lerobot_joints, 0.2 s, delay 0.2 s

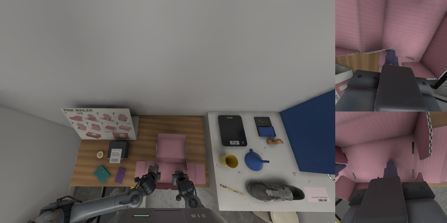R joints -37 15 -43 101 24 -45 22, 118 -63 817, 23 15 -96, -1 -99 -16, 0. L joints -6 35 -82 105 32 -57 -39, 148 77 841, 28 -12 -95, -96 3 -29, 0. Torso joints 641. Base. Head 0 69. Camera 216 0 1748, 36 0 -93, 0 -100 0
{"right_j1.pos": -36.9, "right_j2.pos": 15.0, "right_j3.pos": -43.0, "right_j4.pos": 100.9, "right_j5.pos": 24.5, "right_j6.pos": -45.0, "right_j7.pos": 22.2, "right_grip.pos": 0, "left_j1.pos": -6.0, "left_j2.pos": 34.6, "left_j3.pos": -81.7, "left_j4.pos": 105.3, "left_j5.pos": 32.0, "left_j6.pos": -57.0, "left_j7.pos": -38.9, "left_grip.pos": 0, "t1.pos": 640.6, "forward.pos": 0.0, "left.pos": 0.0, "turn_left.pos": 0.0, "pan.pos": -0.1, "tilt.pos": 68.8}

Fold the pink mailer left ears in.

{"right_j1.pos": -36.4, "right_j2.pos": 14.5, "right_j3.pos": -42.9, "right_j4.pos": 99.0, "right_j5.pos": 23.9, "right_j6.pos": -43.8, "right_j7.pos": 22.7, "right_grip.pos": 0, "left_j1.pos": -5.7, "left_j2.pos": 29.1, "left_j3.pos": -75.3, "left_j4.pos": 100.6, "left_j5.pos": 21.2, "left_j6.pos": -59.2, "left_j7.pos": -35.3, "left_grip.pos": 0, "t1.pos": 639.7, "forward.pos": 0.1, "left.pos": 0.0, "turn_left.pos": 0.0, "pan.pos": 0.0, "tilt.pos": 68.8}
